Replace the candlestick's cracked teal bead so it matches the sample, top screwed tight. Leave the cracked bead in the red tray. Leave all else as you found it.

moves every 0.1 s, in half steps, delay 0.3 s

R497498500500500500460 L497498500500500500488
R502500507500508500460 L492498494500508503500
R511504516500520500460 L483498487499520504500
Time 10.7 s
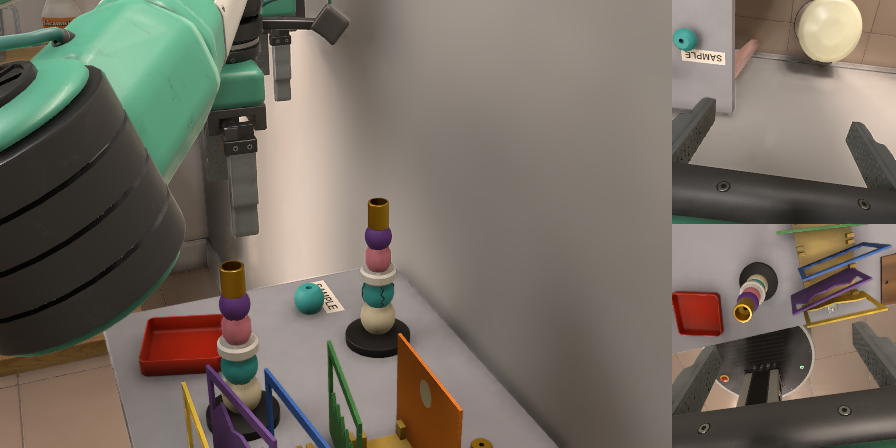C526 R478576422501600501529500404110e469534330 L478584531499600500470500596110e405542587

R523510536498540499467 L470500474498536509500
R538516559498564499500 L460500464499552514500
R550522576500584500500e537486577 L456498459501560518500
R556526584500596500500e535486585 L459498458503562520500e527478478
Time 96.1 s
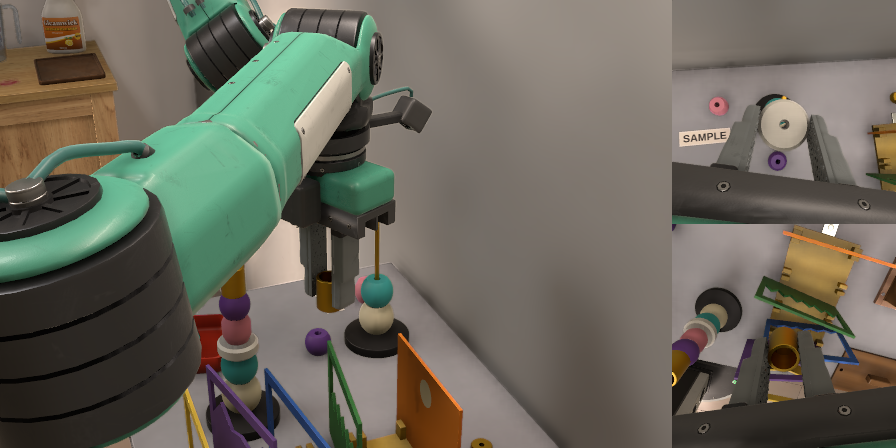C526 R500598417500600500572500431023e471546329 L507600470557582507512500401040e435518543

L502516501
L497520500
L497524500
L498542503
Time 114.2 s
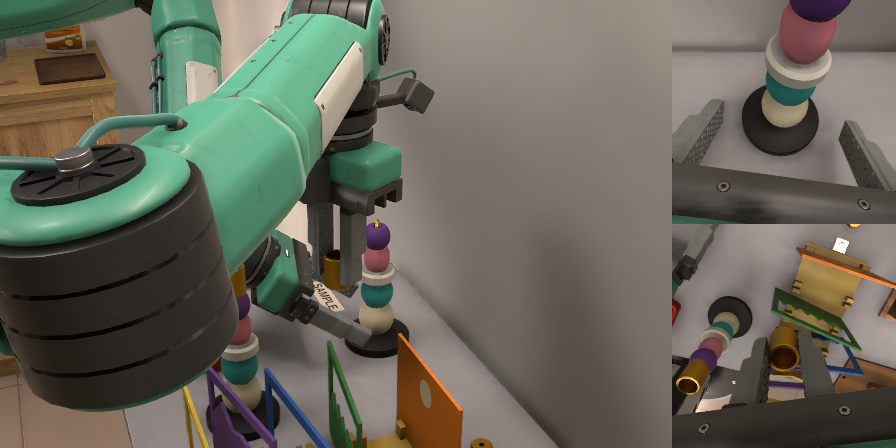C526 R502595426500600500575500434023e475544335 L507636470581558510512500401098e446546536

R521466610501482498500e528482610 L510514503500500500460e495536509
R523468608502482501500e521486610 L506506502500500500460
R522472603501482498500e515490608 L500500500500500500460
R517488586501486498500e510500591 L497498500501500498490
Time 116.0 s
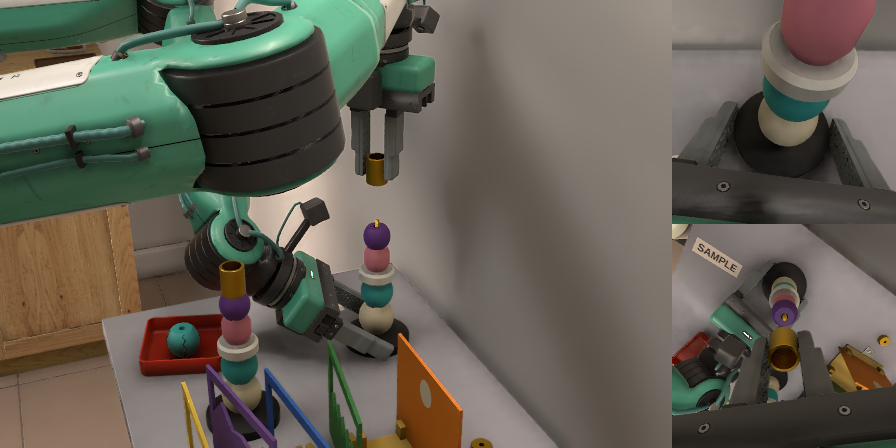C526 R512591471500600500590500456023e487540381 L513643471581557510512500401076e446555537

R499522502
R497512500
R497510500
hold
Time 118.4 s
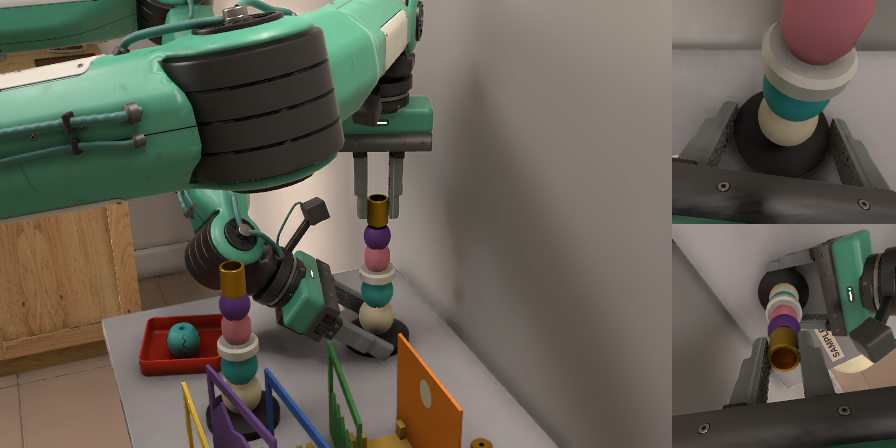C526 R512603471500600500400500499027e487540381 L513643471581557510512500401076e446555537

R497498500502376501500
R499496502502374501500
R497498500500376500500
R496498499500374500500e502510504
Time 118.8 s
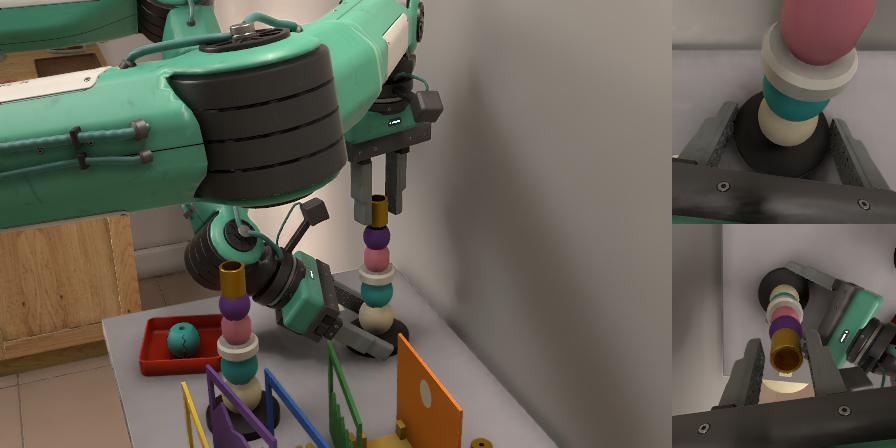C526 R512603471500600499429500430034e488542382 L513643471581557510512500401076e446555537

R497498500500374500500
R500498500502376501500
R498498499499376502500
R498498499500386500466e501504506
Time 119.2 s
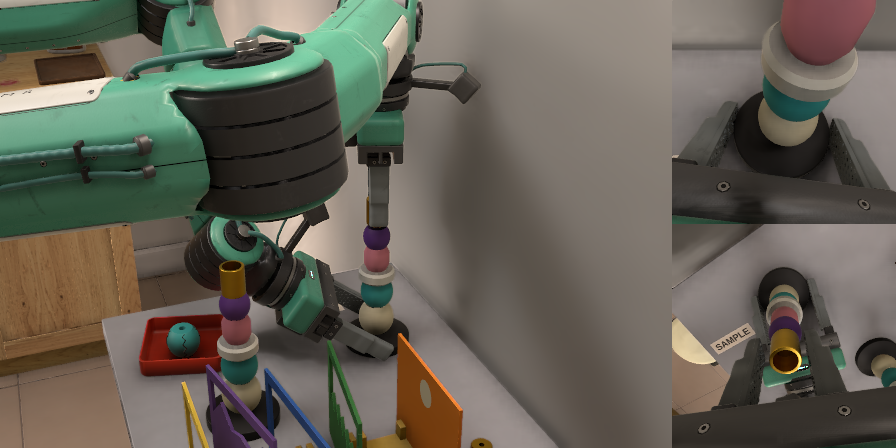C526 R512603471500600500511499401034e488545381 L513643471581557510512500401076e446555537

R496498502500430500500
R498498499500486500500
R498498499500550500500
R498498499500596500500
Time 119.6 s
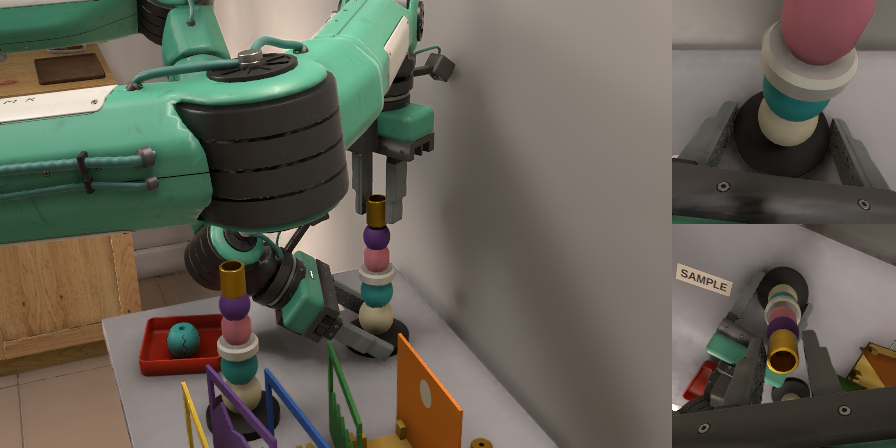C526 R512603471500600500583500445024e488546381 L513643471581557510512500401076e446555537

R498498499498620499500
R497498500498624499500
R497498500498624499500
R497498500498624499500
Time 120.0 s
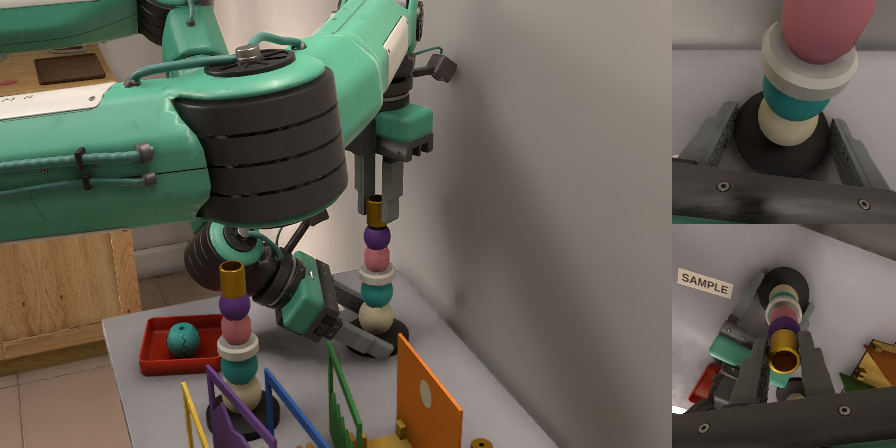C526 R512603471500600500568500426023e488546381 L513643471581557510512500401076e446556537

R497498500498624499500e500490507
R497500500498624499500
R497500500498624499500
R499500502498626499500e498488509
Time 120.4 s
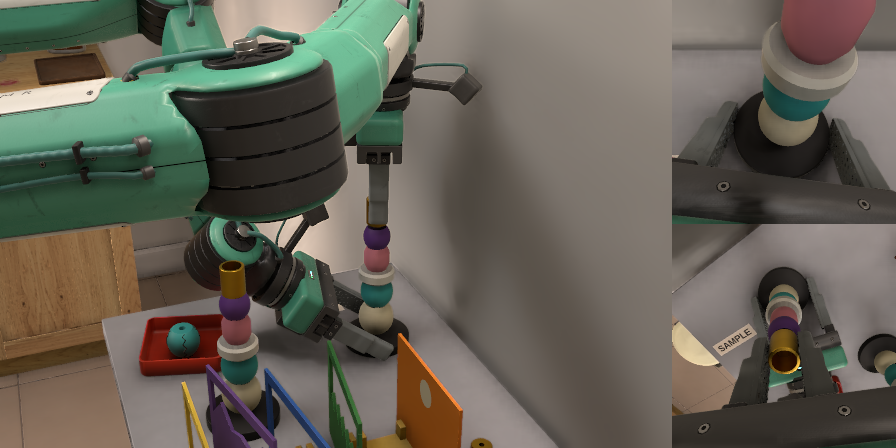C526 R512603471500600500485500401023e488545381 L513643471581557510512500401076e446556537

R499500502498626499500
R499500502498616499500
R499500502498574499500
hold
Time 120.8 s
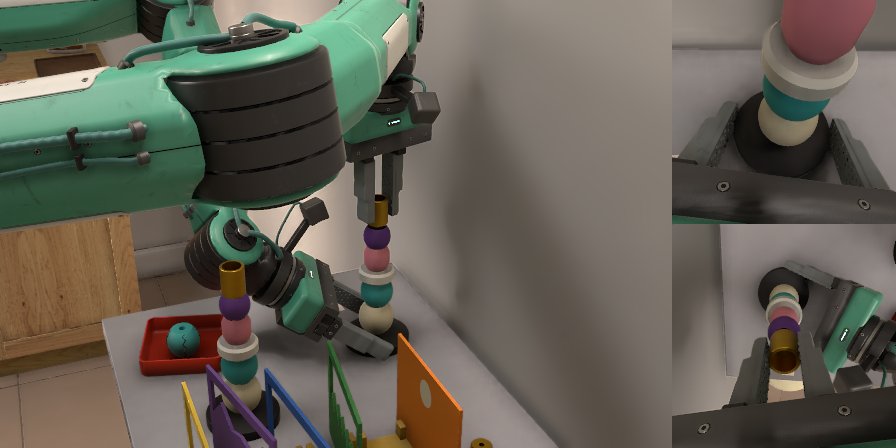C526 R512603471500600500413500450023e487542381 L513643471581557510512500401076e446555537

hold
R499500502498500499500
hold
hold
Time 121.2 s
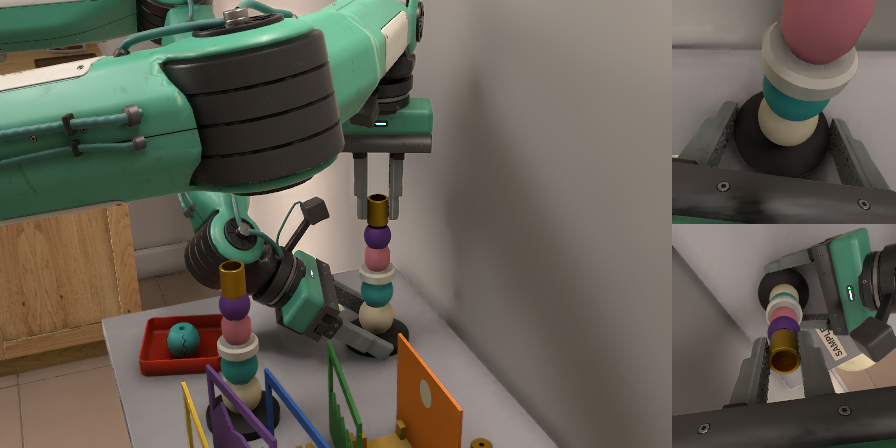C526 R512603471500600500400500504023e487540381 L513643471581558510512499401076e446555537

R497498500500500500500
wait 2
R499498502
R497498500500500500500
hold
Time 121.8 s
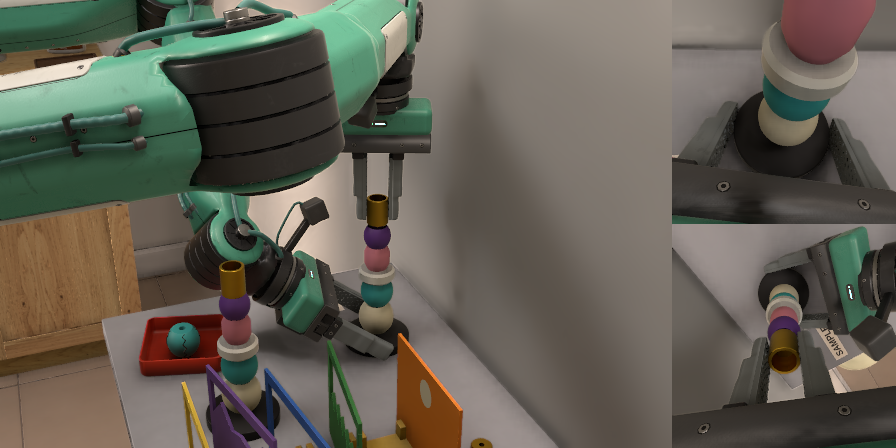C526 R512603471500600500400500505023e487540381 L513643471581557510512500401076e446555537

hold
hold
R499498502498490499511
R499498502497448500500
R499500502499402502500
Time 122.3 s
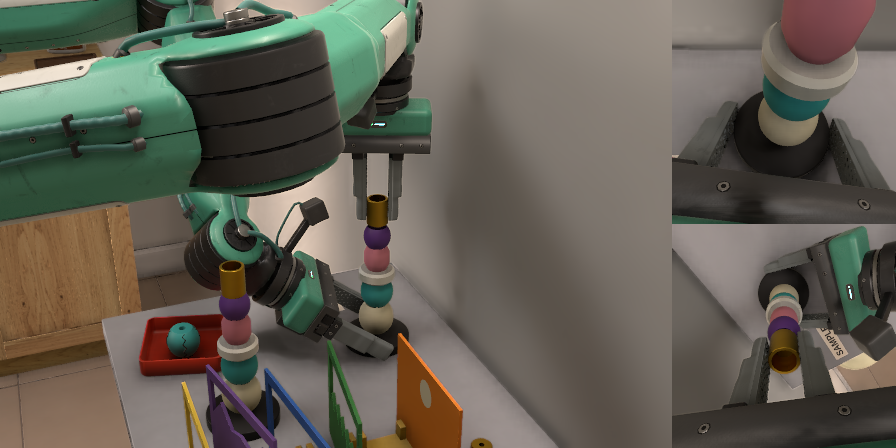C526 R512603471500600501400500505023e487540381 L513643471581557510512500401076e446555537

R499500502500380500500
R500498500500376500500
R498496499500374500500e502510504
R497498500502376501500
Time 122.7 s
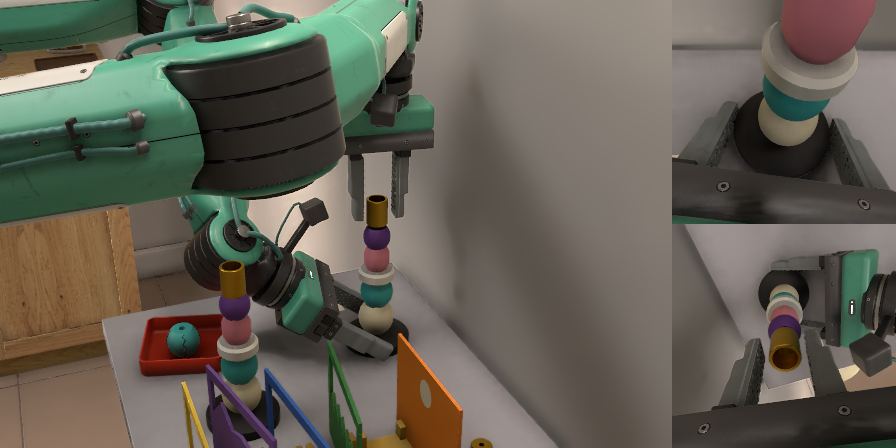C526 R512603471500600500402500481034e487541382 L513643471581557510512500401076e446555537

R497500500502376501500
R498500499499376502500
R500498500500374500500e501506506
R497498500500376500500
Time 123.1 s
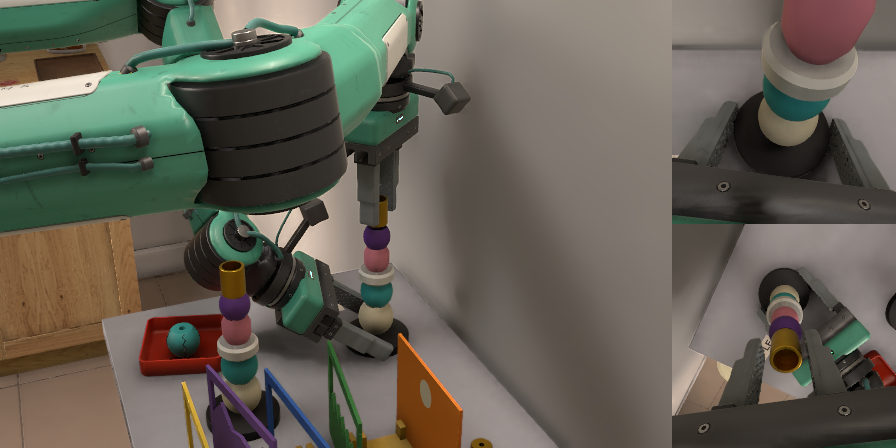C526 R512603471500600500463500407034e488544381 L513643471581557510512500401076e446555537

R497498500500376500500
R497498500500384500466
R497498500500430500500
R498498499500486500500
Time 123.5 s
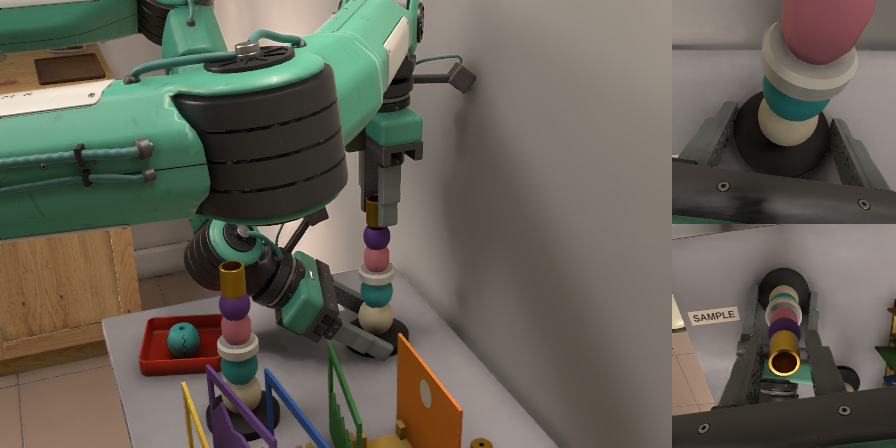C526 R512603471500600500550500414034e488546381 L513643471581557510512500401076e446555537

R498498499500550500500
R498498499500598500500
R498498499498620499500e499492504
R498498499498624499500
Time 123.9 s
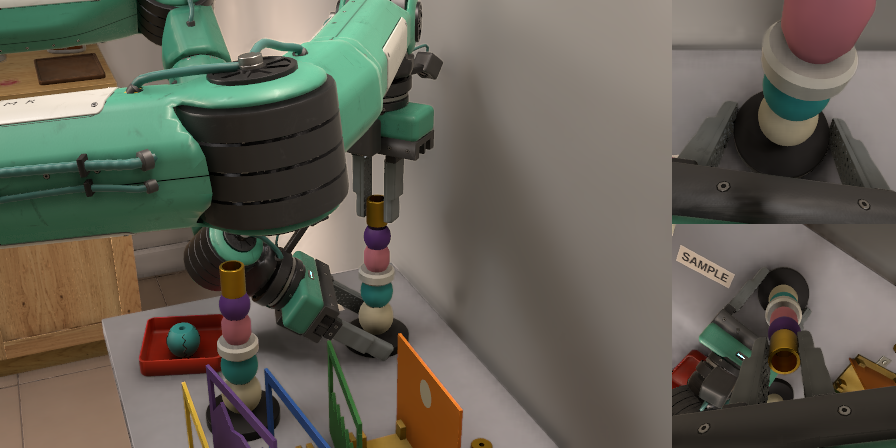C526 R512603471501600500586499449023e488547381 L513643471581557510512500401076e446555537

R497498500498624499500
R497498500498624499500e498488506
R499498502498624499500
R499498502498624499500
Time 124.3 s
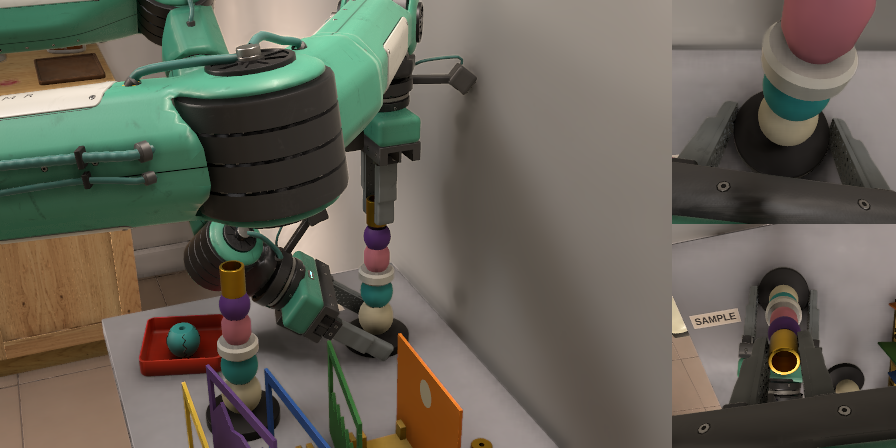C526 R512603471500600500525500403023e488546381 L513643471581557510512500401076e446555537

R499498502498626499500
R497498500498624499500
R497498500498624499500
R499500502498616499500e498486506
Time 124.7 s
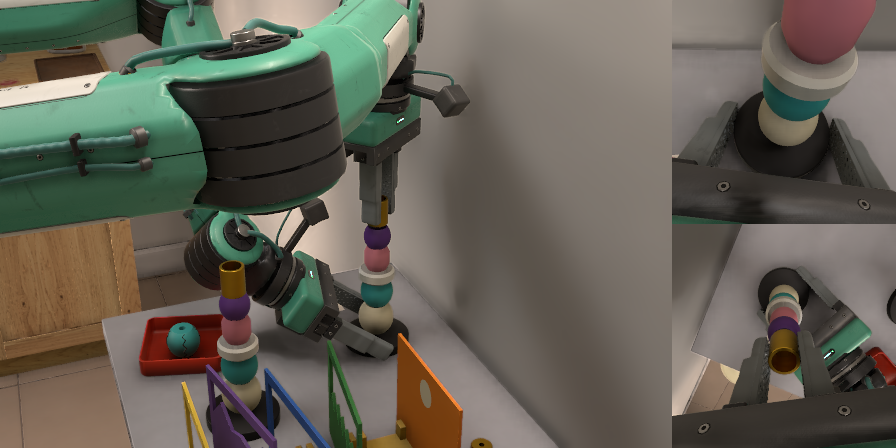C526 R512603471500600500440500420023e488543381 L513643471581557510512500401076e446556537

R499498502498576499500
R499500502498522499511
R499500502498456499500
R500498500500404500500
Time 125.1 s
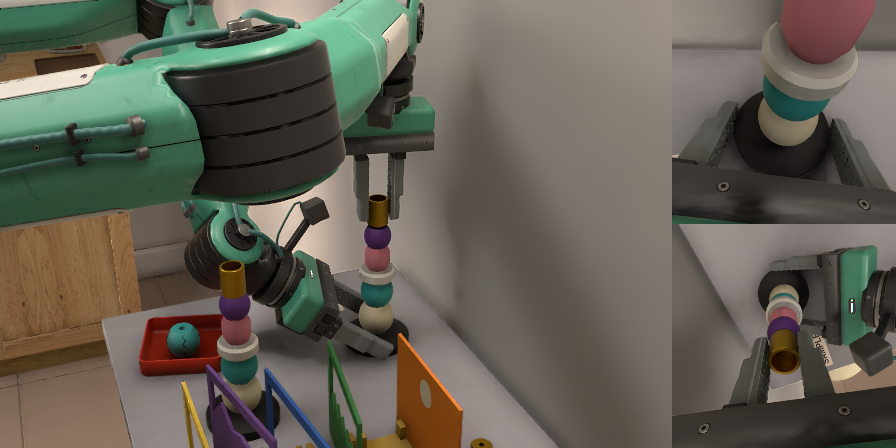C526 R512603471500600500400500495023e487541381 L513643471581558510513499401076e446555537

R498498499502378501500
R498498499502376501500
R497498500500376500500e502512504
R497498500500374500500
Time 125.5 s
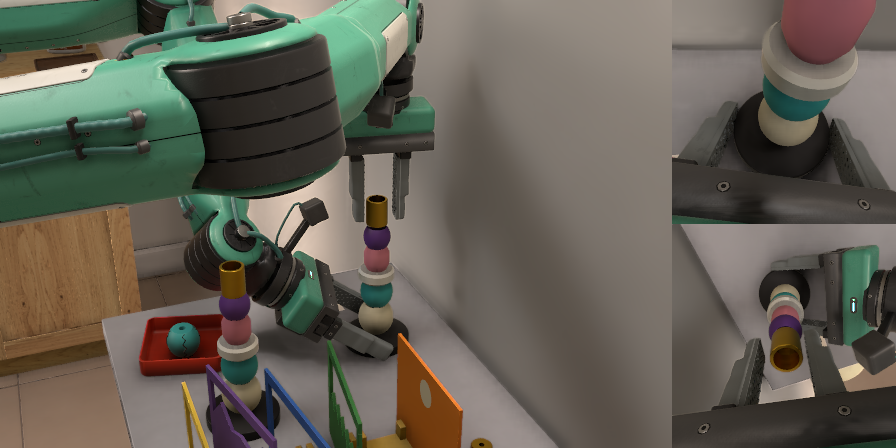C526 R512603471500600499403500474034e487541382 L513643471581557510512500401076e446555537

R497498500500374500500
R497498500500376500500
R497498500500376500500e500506503
R497498500500374503500
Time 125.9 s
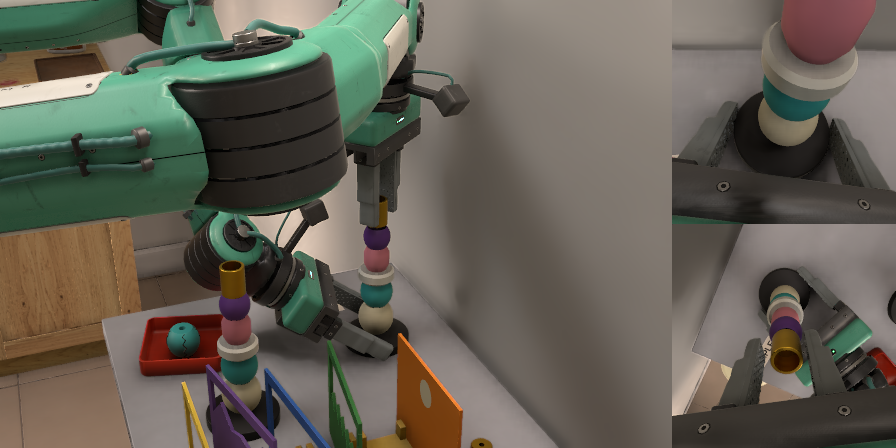C526 R512603471500600500460500408034e488544381 L513643471581557510512500401076e446555537

R498498499500376503500
R497498500500386500466
R497498500500430500500
R497498500500484500500
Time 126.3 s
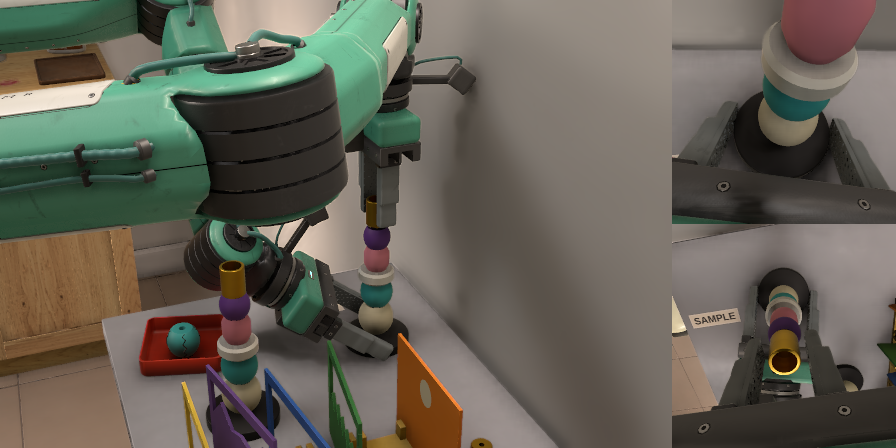C526 R512603471500600500548500412034e488546381 L513643471581557510512500401076e446555537

R500498500500550500500
R498498499498598499500
R498498499498620499500e499490504
R498498499498622499500
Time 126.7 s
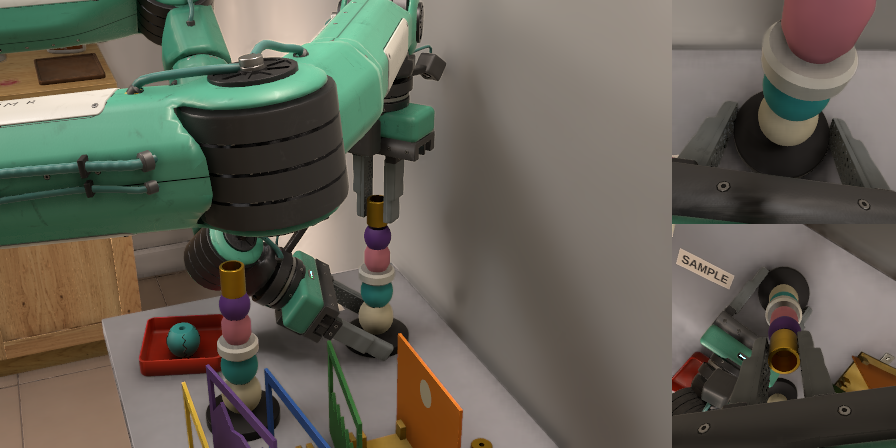C526 R512603471500600500584500446023e488547381 L513643471581557510512500401076e446555537

R500498500498622499500
R499498502498622499500
R497498500498624499500e498486506
R497498500497624498500
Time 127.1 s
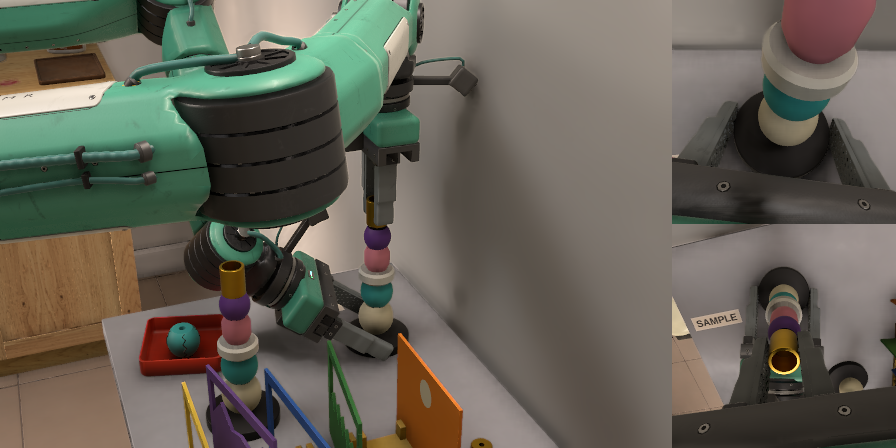C526 R512603471500600500522500403023e488546381 L513643471581557510512500401076e446555537

R497498500498624499500
R499498502498622499500
R499500502498622499500
R499500502498614499500
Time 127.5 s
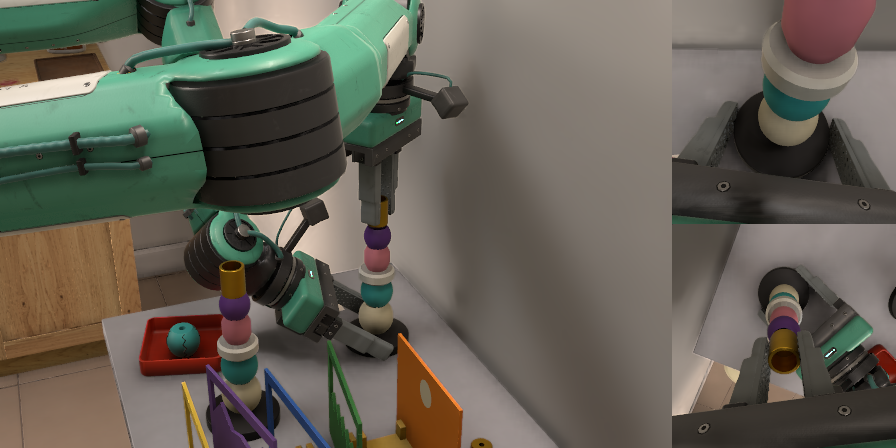C526 R512603471500600500438500421023e488543381 L513643471581557510513500401076e446556537

R499500502498574499500
R500500500498530499500
hold
hold
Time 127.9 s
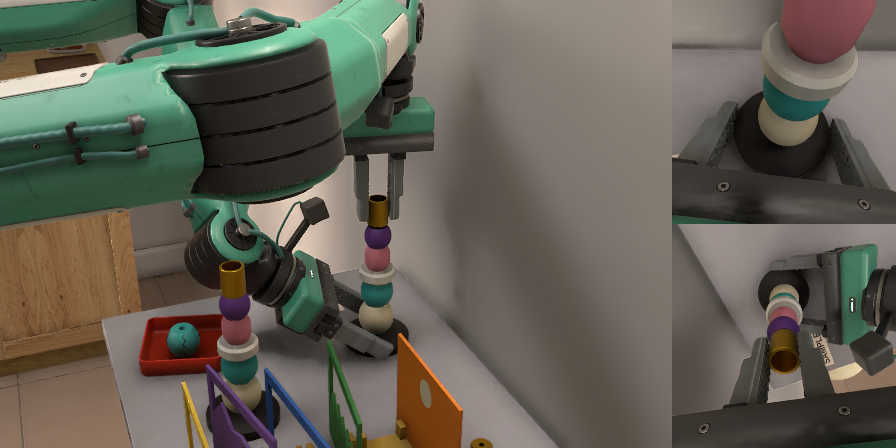C526 R512603471500600500400500496023e487541381 L513643471581558510513499401076e446555537

R497498500500500500500
hold
hold
R499498502
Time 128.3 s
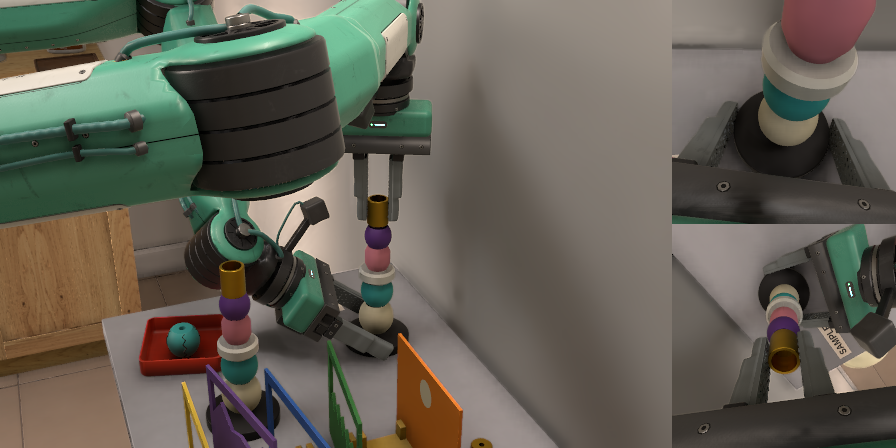C526 R512603471500600500400500509023e487541381 L513643471581558510513500401076e446555537

R497498500500500500500
hold
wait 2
R499498502500490500511
R499498502497448500500
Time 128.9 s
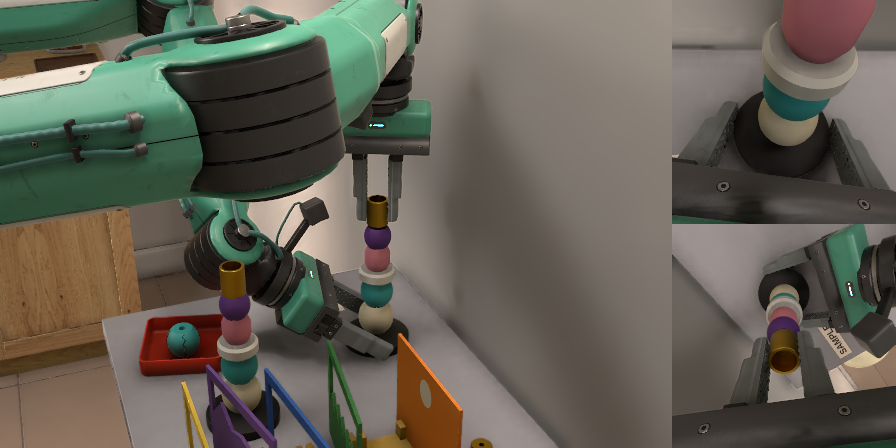C526 R512603471500600500400500510023e487541381 L513643471581557510512500401076e446555537

R499500502497404500500
R499500502500382500500
R498498499502376501500
R498496499502374501500e502510501
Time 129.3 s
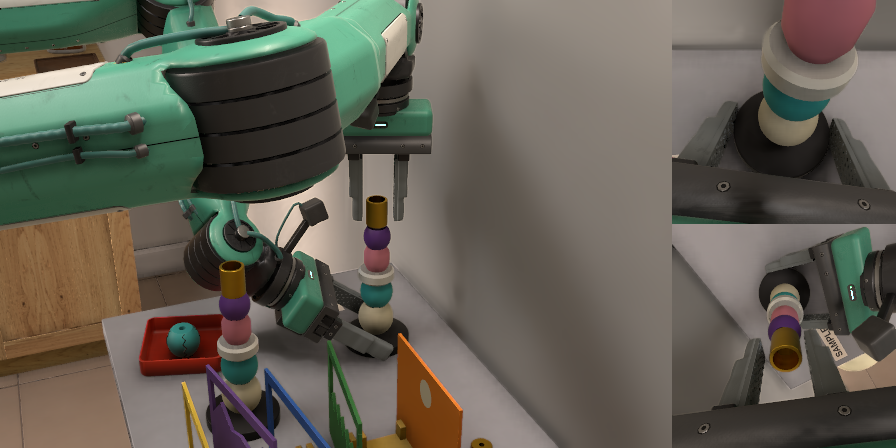C526 R512603471500600500400500495034e487542381 L513643471581557510512500401076e446555537

R498498499500376500500
R497498500500376500500
R497500500499374502500
R500498500499376502500
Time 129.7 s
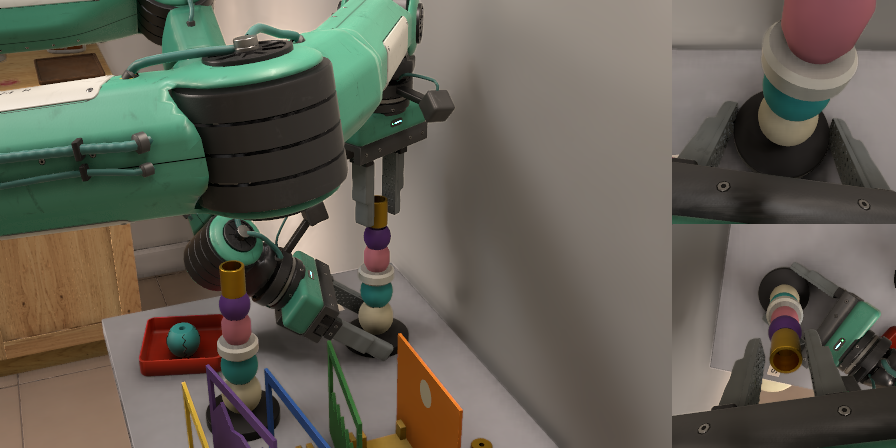C526 R512604471500600500431500427034e488544381 L513643471581557510512500401076e446555537

R499498502502376501500e500504503
R497498500502376501500
R497498500500386500466
R497498500500430500500
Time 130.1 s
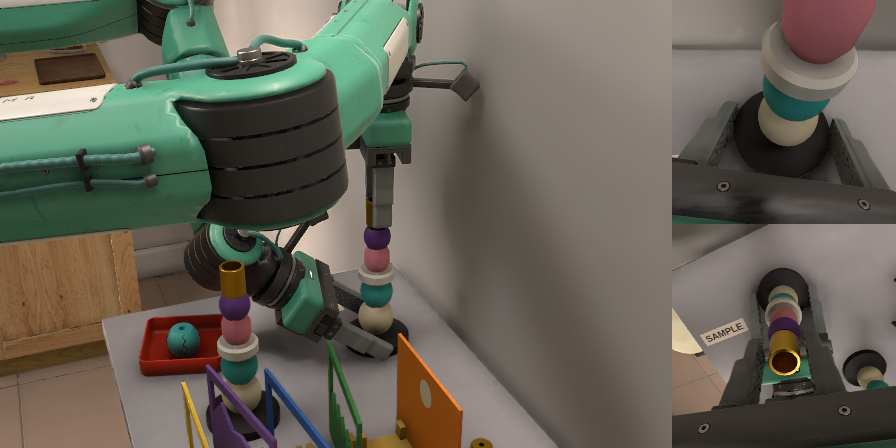C526 R512604471500600499525499403034e488547381 L513643471581557510512500401076e446555537

R497498500500486500500
R498498499500550500500
R498498499498596499500
R498498499498618499500
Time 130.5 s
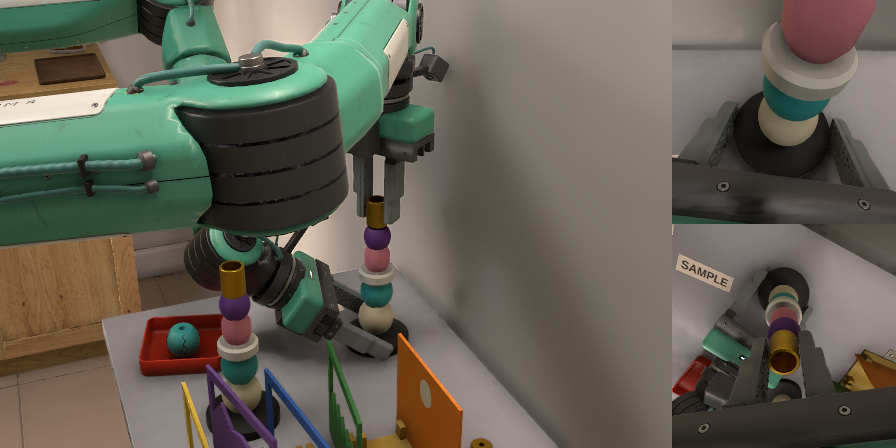C526 R512604471500600500584500446023e488547381 L513643471581557510512500401076e446555537

R498498499498624499500
R498498499498624499500e499492504
R497498500498622499500
R497498500498622499500
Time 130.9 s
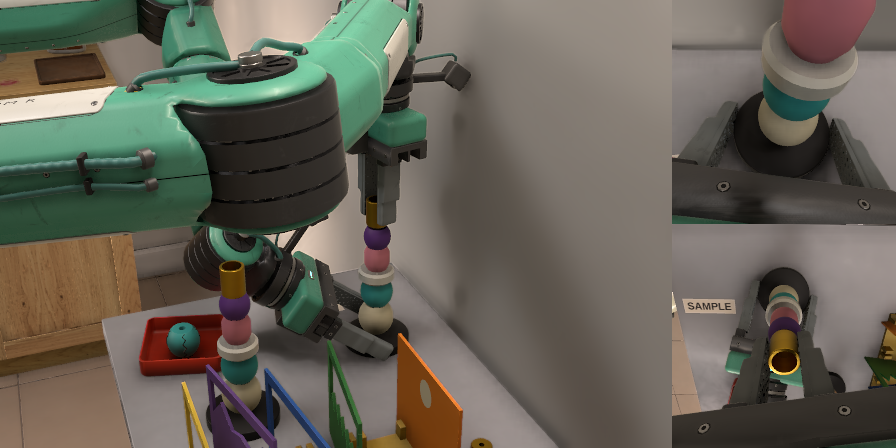C526 R512604471500600500553500415023e488547381 L513643471582557510512500401076e446556537

R497498500498622499500
R499498502498624499500e498486509
R499498502498624499500
R499498502498624499500
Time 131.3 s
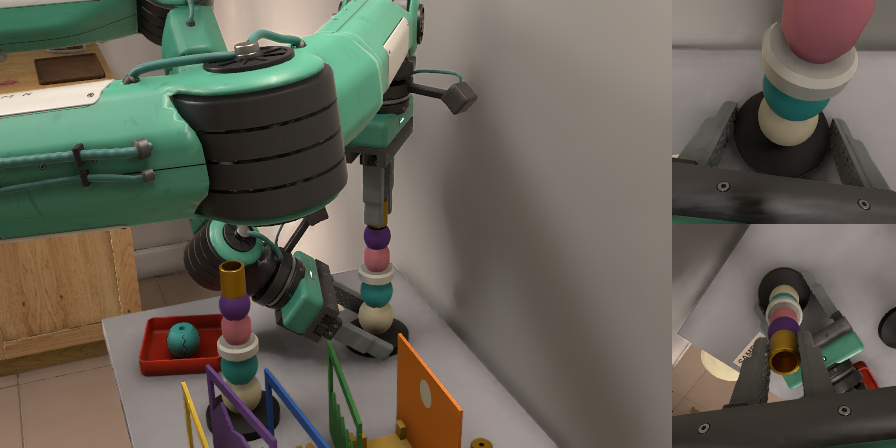C526 R512604471500600500457500410023e488545381 L513643471581557510512500401076e446556537

R499500502498614499500
R499500502498572499500
R499500502498520499511
R499500502498456499500
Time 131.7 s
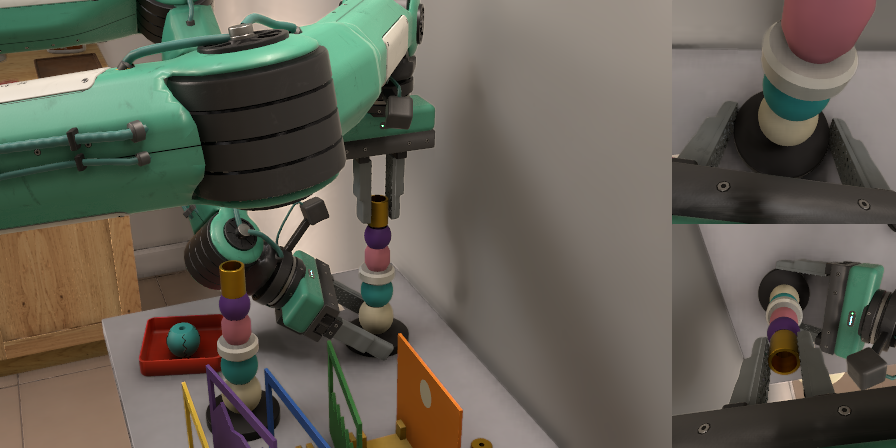C526 R512604471500600500403500477023e487542381 L513643471581558510513499401076e446556537

R497498500500404500500
R498496499500380500500e502510504
R498498499500376500500
R497498500500376500500
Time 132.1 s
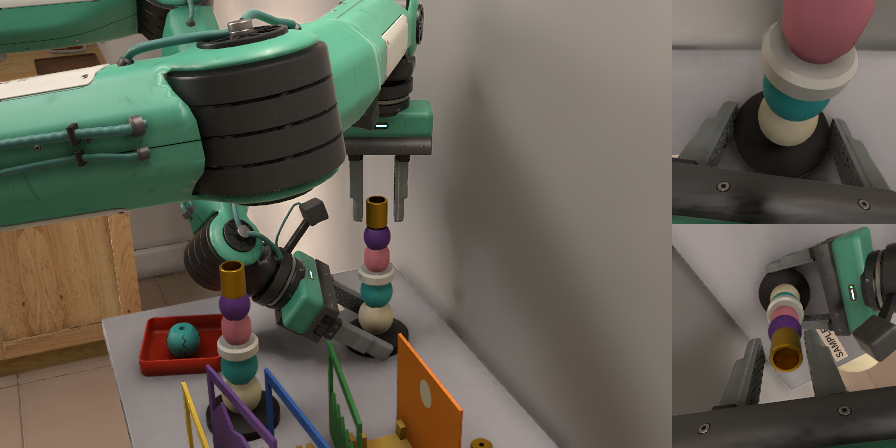C526 R512604471500600500400500496034e487542382 L513643471581557510512500401076e446555537

R497498500500374503500
R498498499499376502500
R497498500500376500500e501504506
R497498500502376501500
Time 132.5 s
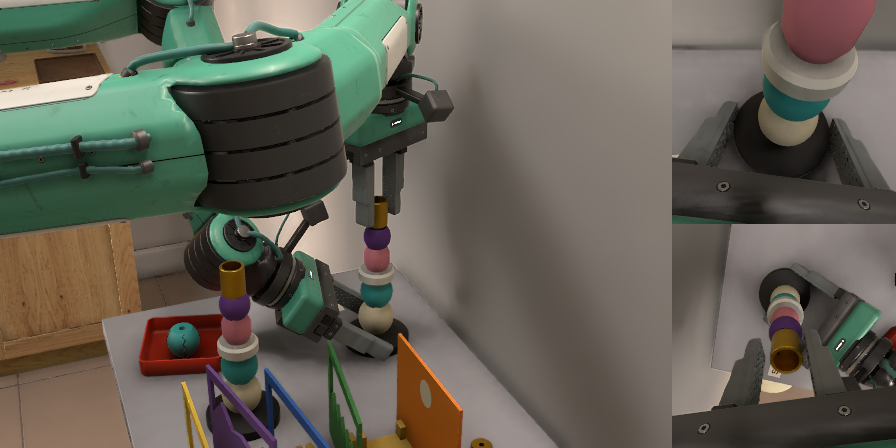C526 R512604471501600500440500420034e488544381 L513643471581557510512500401076e446555537

R499498502502376501500
R500498500500376500500
R497498500500384500466
R497498500500428500500
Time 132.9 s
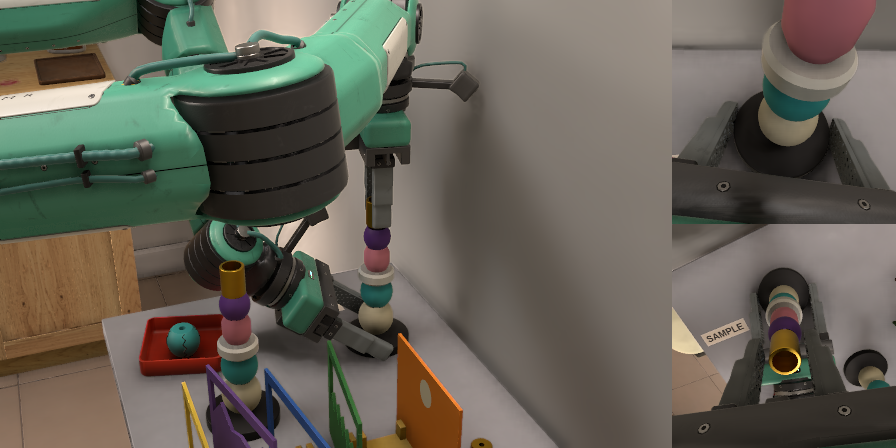C526 R512604471500600500525500403034e488546381 L513643471581557510512500401076e446556537

R498500499500486500500
R498500499500550500500
R498500499498596499500e499492504
R498500499498620499500
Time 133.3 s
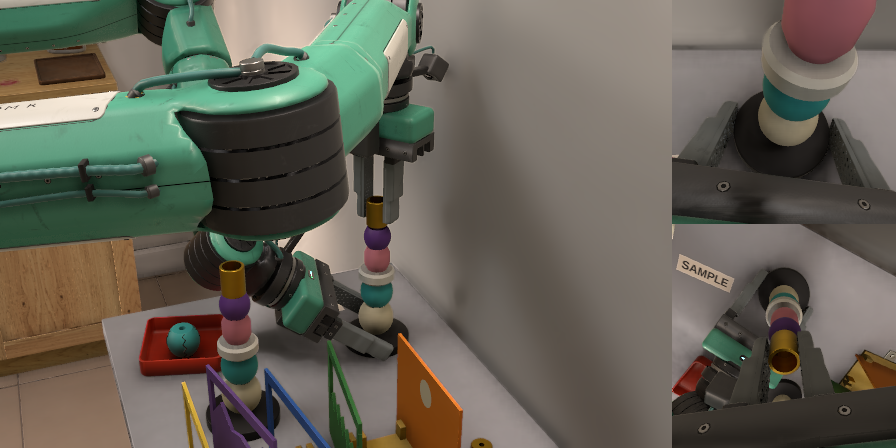C526 R512604471500600500584500446023e488548381 L513643471581557510512500401076e446556537

R498500499498622499500
R497500500498624499500
R497500500498622499500
R497500500498622499500e500490507
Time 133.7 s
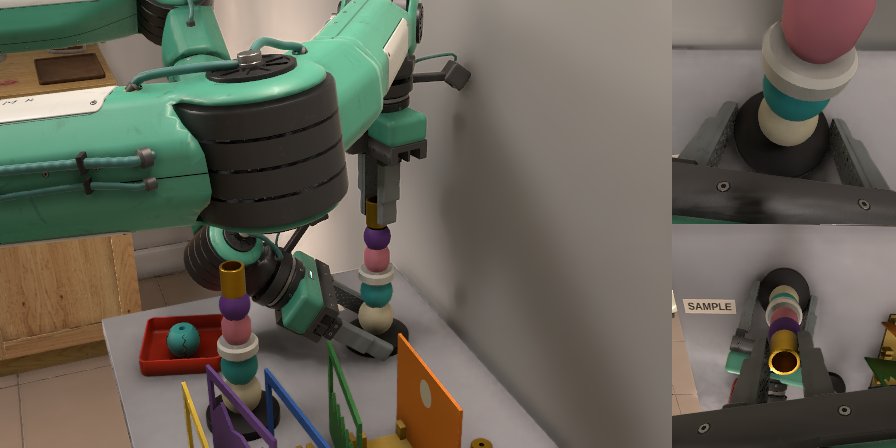C526 R512604471500600500543500410023e488547381 L513643471581557510512500401076e446556537

R497500500498622499500 L500498500
R497500500498622499500
R499500502498622499500
R499500502498624499500e499488512
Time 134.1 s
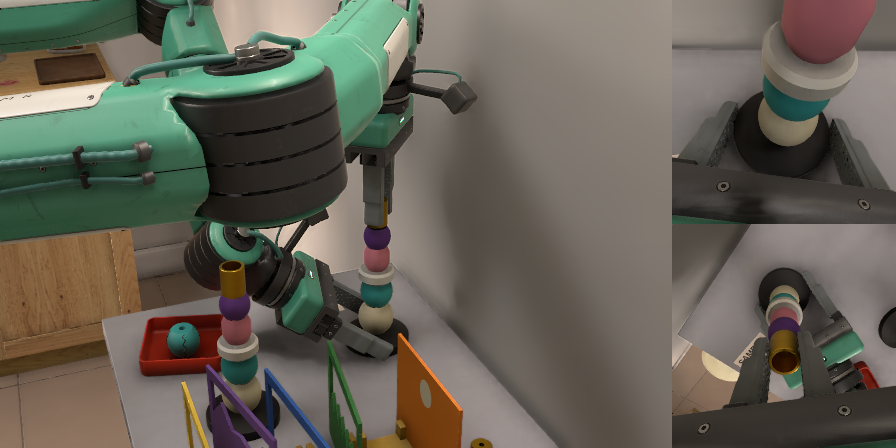C526 R512604471500600500457500410023e488545381 L513643471581557510512500401076e446556537

R499500502498616499500
R499500502498574499500
R499500502498528499500
hold
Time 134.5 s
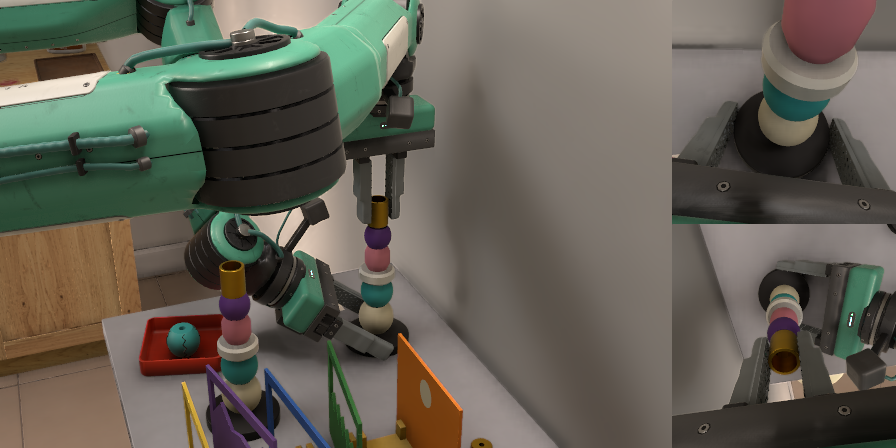C526 R512604471500600500403500476023e488543381 L513643471581558510513499401076e446555537

hold
R497498500500500500500
hold
hold
